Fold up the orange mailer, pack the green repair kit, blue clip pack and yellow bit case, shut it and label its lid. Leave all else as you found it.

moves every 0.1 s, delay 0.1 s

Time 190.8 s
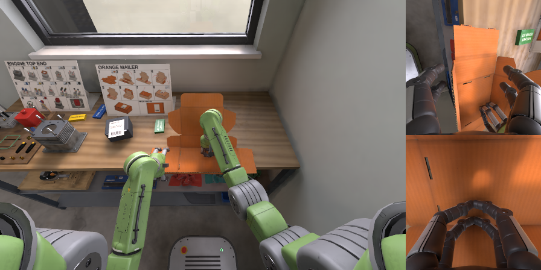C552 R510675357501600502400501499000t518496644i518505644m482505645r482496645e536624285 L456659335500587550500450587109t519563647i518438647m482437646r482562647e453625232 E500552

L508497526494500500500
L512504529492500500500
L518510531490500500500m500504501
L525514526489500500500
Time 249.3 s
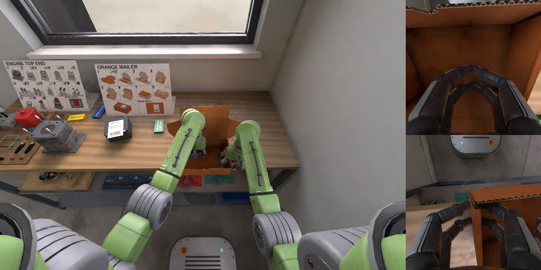C553 R533670337487599500401487501008t518490642i518514644m482516644r482493643e549620261 L494665350504600504400504501000t518503645i518494645m482495645r482504645e465615275 E500552

R499499499t500509496i500483492m500479491r500520491 L524467503503501480500
Rt500510496i500481491m500478490r500521490 L539483507500501473500
Ri500481491m500477489r500522489 L548495510499501469500
Rt500511495i500480490m500476488r500523487 L551501510498500469500t500475483i500537473m500538471r500462471
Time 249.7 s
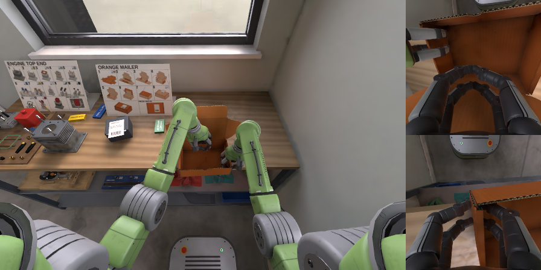C552 R533670338486599500401486501004t518491642i518512643m482514644r482495643e550620262 L505650352532594509405532503000t518503645i518494645m482495645r482504645e463612276 E500552

Rt500512494i500478489m500474487r500524486 L552505509498499469500t500481488i500529481m500530480r500469479
Ri500477488m500473486r500524485 L552505508498498469500t500488493i500520489m500521487r500478487
Rt500513493i500476487m500472485r500525484 L537504506499498477500t500495496i500511494m500512493r500488493
Rt500514492i500475486m500471484r500527483 L516502503500499488500t500501500i500500499m500502499r500498499
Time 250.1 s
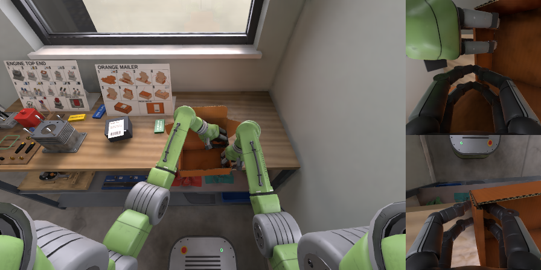C553 R533670337486599500401486501004t518492642i518511643m482514644r482495643e550620261 L531651357572569507431573500000t518504645i518494645m482494646r482504646e464617279 E500552

L503500500501499496500t500501500i500499500m500502499r500498499
Rt500515492i500473485m500469483r500528482 Lm500502499r500498499
Rt500516491i500472484m500468481r500529480 Lt500500499i500501500
Lt500492496i500511495m500512493r500488493
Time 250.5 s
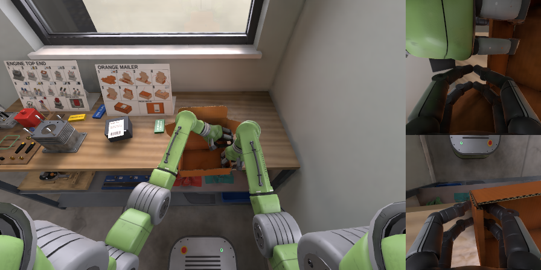C553 R533670337486599500401486501003t518492642i518511643m482514644r482495643e550620261 L533651358576564508436577500000t518506645i518492645m482493646r482506646e464618279 E500552

Rt500517490i500471482m500466479r500531478 Lt500480487i500529481m500529479r500471479
R500499498t500518490i500470482r500532478 L499499497t500478486i500531478m500532476r500468476
R500499497t500519489i500469481m500465478r500533477 L498499496t500506502i500495503m500494502r500505502
Ri500468480m500464477r500534476 Li500495503
Rt500520488i500467479m500463476r500534475 Lt500506502r500506502
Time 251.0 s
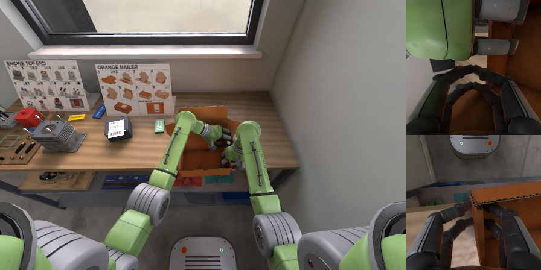C553 R533670337486599500401486501003t518492642i518511643m482514644r482495643e550620261 L533651357576564508436577500000t518505644i518494644m482494644r482505644e463619278 E500552

Ri500466478m500462475r500535474 L500499499i500499501r500502501
Rt500521487i500465477m500461474r500536473 Lt500500501i500502500m500500501
Ri500464476m500460473r500537472 Li500503500r500499500
Rt500522486i500464475m500460472r500537471 Lt500499499i500505498m500504498r500497498
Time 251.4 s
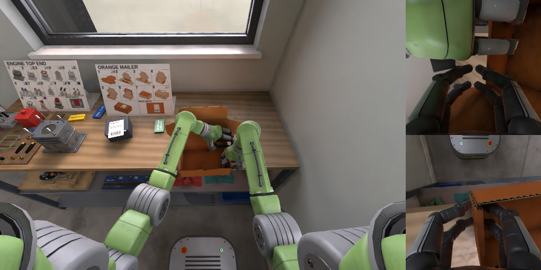C553 R533670337486599500401486501003t518492642i518511643m482514644r482495643e550620261 L533651357576564508436577500003t518510646i518491647m482489647r482509646e463619278 E500552

Lt500484491i500524486m500524486r500476486
R500499499500502500500 Lt500473482i500538471m500538472r500462472
R500499499500504500500 Lt500471479i500539466m500539467r500461467
R499500499500505500500 Lt500478485i500531476m500532477r500469477
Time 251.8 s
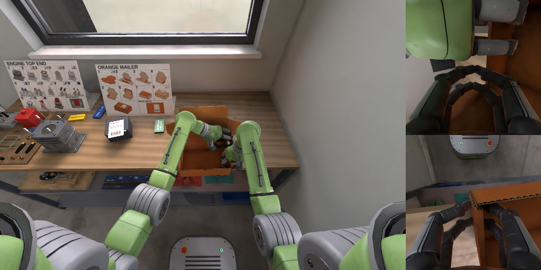C553 R533670337486599500401486503003t518492642i518511643m482514644r482495643e550620261 L533651357576564508436577500000t518507644i518497644m482494643r482504643e464619278 E500552

R499500500500504500500 Lt500484490i500523484m500523485r500477485
Lt500492495i500515491m500515492r500486492
R500499499 Lt500498498i500505497m500505497r500495497
Lt500504501i500496502m500496501r500504501
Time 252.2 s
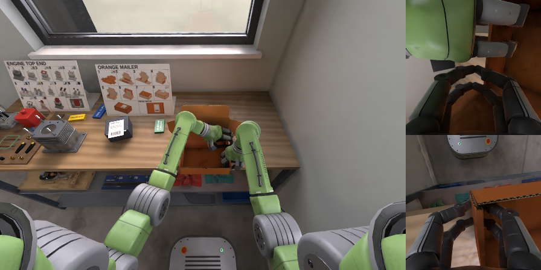C553 R533670337486599501401486507003t518492642i518511643m482514644r482495642e550620261 L533651357576564508436577500000t518508644i518497643m482494644r482504643e464619278 E500552

Lt500504501i500495502m500496501r500504501
hold
Lt500496499i500505498m500506498r500495498
Lt500481491i500525485m500525486r500476486
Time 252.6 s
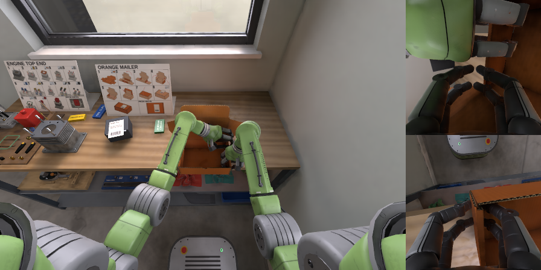C553 R533670337486599501401486507003t518492642i518511643m482514644r482495643e550620261 L533651357576564508436577500003t518512645i518493645m482490644r482508644e464619278 E500552

Lt500471482i500538469m500538471r500462471
Lt500475483i500534472m500534473r500466473
Lt500482489i500526481m500526482r500474482
Lt500489493i500517489m500518489r500483489
Lt500496497i500509495m500509495r500492495
Lt500503500i500499500m500499500r500501500
Lt500505501i500494502m500495502r500505502
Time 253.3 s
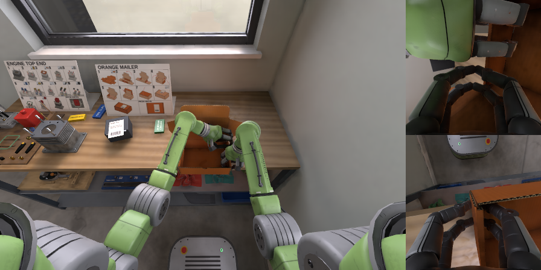C553 R533670337486599501401486507003t518492642i518511643m482514644r482495642e550620261 L533651357576564508436577500000t518509643i518497643m482494643r482505642e464619278 E500552

Lm500495502
Lt500493498i500509496m500508496r500492496
Lt500479489i500529481m500528482r500472482
Lt500470481i500540467m500540468r500461468
